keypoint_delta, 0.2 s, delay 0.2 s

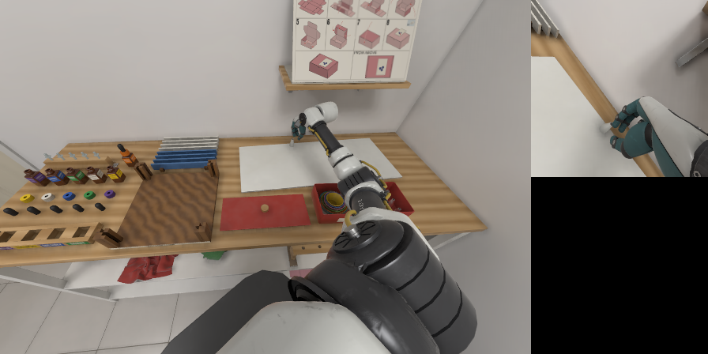R 164 507 718, 0 99 15, -44 -13 89, 12, tips 15 33 124, 23 60 125, 6 60 125, -10 40 66, -21 39 59. Base. Camera 608, 1 75 66, 100 -2 0

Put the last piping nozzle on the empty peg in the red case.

R499500504500502492496498510t500495500i500505500m500506500r500501499l500500499
